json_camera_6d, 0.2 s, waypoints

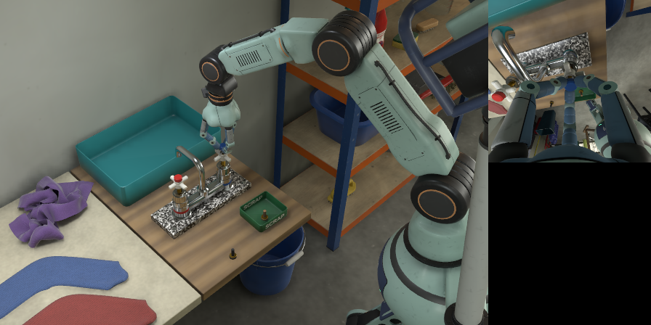R -57 -46 1606, 0 74 67, 100 2 -3, 13, tips 0 -13 145, 14 9 146, -12 7 146. Base. Camera 1226, 0 -74 -68
{"arm": {"position": [-0.057, -0.046, 1.606], "rotation": [0.032, -0.673, 0.739, 0.999, 0.020, -0.025], "gripper": 0.013, "thumb": [0.000, -0.013, 0.145], "index": [0.014, 0.009, 0.146], "middle": [-0.012, 0.007, 0.146]}, "base": [0.000, 0.000, 0.000]}

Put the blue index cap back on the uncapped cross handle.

{"arm": {"position": [-0.057, -0.041, 1.610], "rotation": [0.032, -0.673, 0.739, 0.999, 0.021, -0.025], "gripper": 0.044, "thumb": [0.000, 0.021, 0.117], "index": [-0.029, -0.017, 0.098], "middle": [0.030, -0.017, 0.098]}, "base": [0.000, 0.000, 0.000]}
